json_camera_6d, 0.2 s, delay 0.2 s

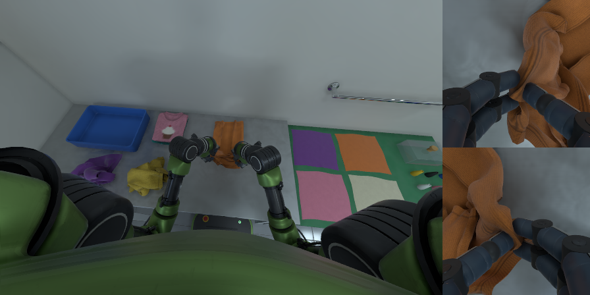R 79 60 710, -8 34 94, 60 76 -23, 0, tips 0 -9 145, 12 5 147, -12 3 147. L -48 40 726, 10 36 93, 75 -64 17, 0, tips 0 13 146, 12 -5 147, -12 -3 147. Base. Head 5 62. Camera 784, 0 -47 -88
{"right": {"position": [0.079, 0.060, 0.710], "rotation": [0.796, -0.545, 0.265, 0.601, 0.764, -0.233], "gripper": 0.000, "thumb": [0.000, -0.009, 0.145], "index": [0.012, 0.005, 0.147], "middle": [-0.012, 0.003, 0.147]}, "left": {"position": [-0.048, 0.040, 0.726], "rotation": [-0.658, -0.675, 0.335, 0.746, -0.644, 0.168], "gripper": 0.000, "thumb": [0.000, 0.013, 0.146], "index": [0.012, -0.005, 0.147], "middle": [-0.012, -0.003, 0.147]}, "base": [0.000, 0.000, 0.000], "head": [0.089, 1.083]}

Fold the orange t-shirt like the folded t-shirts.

{"right": {"position": [0.084, 0.026, 0.731], "rotation": [0.811, -0.501, 0.301, 0.579, 0.761, -0.293], "gripper": 0.000, "thumb": [0.000, 0.008, 0.137], "index": [0.012, -0.009, 0.140], "middle": [-0.012, -0.011, 0.140]}, "left": {"position": [-0.044, 0.007, 0.748], "rotation": [-0.677, -0.636, 0.371, 0.730, -0.643, 0.231], "gripper": 0.000, "thumb": [0.000, -0.004, 0.138], "index": [0.012, 0.008, 0.141], "middle": [-0.012, 0.012, 0.140]}, "base": [0.000, 0.000, 0.000], "head": [0.089, 1.083]}
